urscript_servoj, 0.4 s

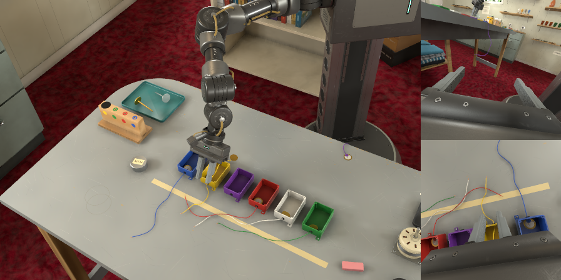R joints 102 65 -116 74 -56 -13 -44, 595 -664 908, 40 -30 -87, -60 -80 0, 24. L joints 52 38 -98 69 -9 60 -143, 474 137 744, -14 -98 -13, -99 14 -3, 110. Torso joints 698. Camera 1514 -609 2062, -68 -2 -73, 7 99 -8
servoj([1.7798, 1.1366, -2.0250, 1.2982, -0.9765, -0.2279, -0.7764]) # right
rq_move(199) # right
servoj([0.9011, 0.6668, -1.7129, 1.2051, -0.1492, 1.0451, -2.4963]) # left
rq_move(0) # left
set_torso([0.698])

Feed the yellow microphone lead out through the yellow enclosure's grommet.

servoj([1.7180, 1.0282, -2.0642, 1.1178, -0.9688, -0.0663, -0.7932]) # right
servoj([0.9007, 0.6679, -1.7135, 1.2092, -0.1486, 1.0414, -2.4976]) # left
set_torso([0.699])
